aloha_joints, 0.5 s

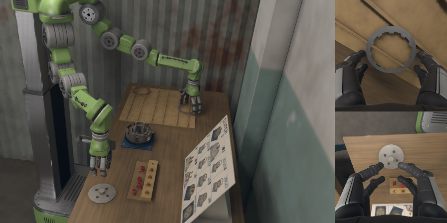R joints 49 5 76 23 132 131 -12, 404 -571 122, 0 0 -100, -8 100 0, 31, tips 18 -24 147, 18 23 146, -18 23 146, -18 -23 146. L joints -1 39 25 22 33 -105 -16, 658 190 14, 0 0 -100, -64 76 0, 116, tips 19 66 147, 18 -66 147, -18 -66 147, -18 66 147. Torso joints 764. Base. Camera 762 -1493 975, -12 85 -51, 98 18 8
[-0.009, 0.685, 0.435, 0.392, 0.581, -1.830, -0.285, 0.92, 0.019, 0.066, 0.147, 0.018, -0.066, 0.147, -0.018, -0.066, 0.147, -0.018, 0.066, 0.147, 0.861, 0.090, 1.328, 0.404, 2.308, 2.293, -0.205, 0.24, 0.018, -0.024, 0.147, 0.018, 0.023, 0.146, -0.018, 0.023, 0.146, -0.018, -0.023, 0.146, 0.764, 0.000, 0.000, 0.000]

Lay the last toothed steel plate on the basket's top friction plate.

[-0.009, 0.691, 0.428, 0.391, 0.578, -1.824, -0.288, 0.72, 0.019, 0.058, 0.148, 0.018, -0.054, 0.149, -0.018, -0.066, 0.147, -0.018, 0.066, 0.147, 0.861, 0.091, 1.327, 0.404, 2.308, 2.293, -0.204, 0.24, 0.018, -0.024, 0.147, 0.018, 0.023, 0.147, -0.018, 0.023, 0.147, -0.018, -0.023, 0.146, 0.764, 0.000, 0.000, 0.000]
